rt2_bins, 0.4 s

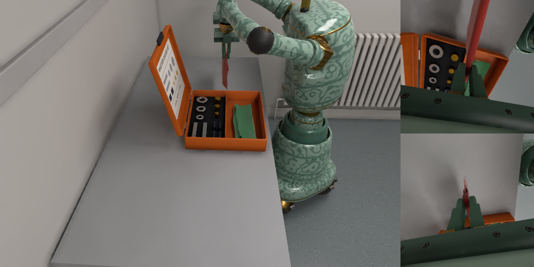R 471 -98 244, 0 0 -100, -100 -2 0, 10. L 465 118 243, 0 0 -100, -100 -2 0, 9. Base. Camera 511 1457 861, 5 -78 -62, -100 -4 -2

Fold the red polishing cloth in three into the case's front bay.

0 128 128 128 128 128 128 253 128 128 128 128 128 128 255 117 209 125
